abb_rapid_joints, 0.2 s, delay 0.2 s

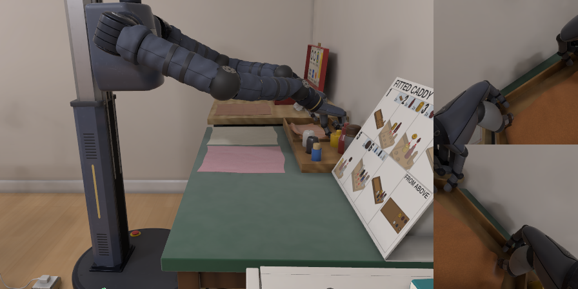R joints 64 7 -77 53 27 -44 48, 735 -1 779, 22 0 -98, 94 25 22, 6, tips 15 31 125, 15 62 125, 6 44 74, -10 40 66, -21 39 59. L joints 57 34 -66 76 28 -49 53, 711 197 798, 21 -6 -98, -98 -2 -21, 5, tips 15 -32 124, 16 -60 125, 6 -44 75, -10 -40 66, -21 -39 59. Torso joints 638. Base. Camera 453 -1313 1150, -10 95 -29, 100 9 -3
T_ROB_R: MoveAbsJ [64.4,7.2,-77.4,53.3,27.3,-44.0,47.6], vmax, fine, tool0;
T_ROB_R: g_MoveTo 6.3;
T_ROB_R: Set_thumb [14.6,31.3,124.5];
T_ROB_R: Set_index [15.3,61.6,125.4];
T_ROB_R: Set_middle [6.4,43.7,74.0];
T_ROB_R: Set_ring [-9.9,40.1,66.2];
T_ROB_R: Set_little [-21.4,39.1,59.4];
T_ROB_L: MoveAbsJ [56.5,34.0,-65.6,76.5,28.5,-49.2,53.1], vmax, fine, tool0;
T_ROB_L: g_MoveTo 4.6;
T_ROB_L: Set_thumb [15.2,-32.4,124.0];
T_ROB_L: Set_index [15.6,-60.2,125.1];
T_ROB_L: Set_middle [6.2,-43.8,74.5];
T_ROB_L: Set_ring [-9.7,-40.2,65.9];
T_ROB_L: Set_little [-21.4,-39.1,59.4];
Set_torso [637.6];
Set_base [0.0,0.0,0.0];

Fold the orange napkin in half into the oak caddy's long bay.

T_ROB_R: MoveAbsJ [64.4,6.9,-77.4,52.4,27.6,-43.6,47.2], vmax, fine, tool0;
T_ROB_R: g_MoveTo 7.7;
T_ROB_R: Set_thumb [14.6,32.3,124.5];
T_ROB_R: Set_index [14.2,65.3,125.9];
T_ROB_R: Set_middle [6.3,43.6,74.0];
T_ROB_R: Set_ring [-10.0,40.1,66.3];
T_ROB_R: Set_little [-21.0,39.1,59.2];
T_ROB_L: MoveAbsJ [55.9,32.7,-65.7,73.7,27.8,-47.3,52.9], vmax, fine, tool0;
T_ROB_L: g_MoveTo 5.0;
T_ROB_L: Set_thumb [15.3,-32.2,124.0];
T_ROB_L: Set_index [15.3,-60.9,125.2];
T_ROB_L: Set_middle [6.1,-43.8,74.5];
T_ROB_L: Set_ring [-9.8,-40.5,66.6];
T_ROB_L: Set_little [-21.2,-39.3,60.2];
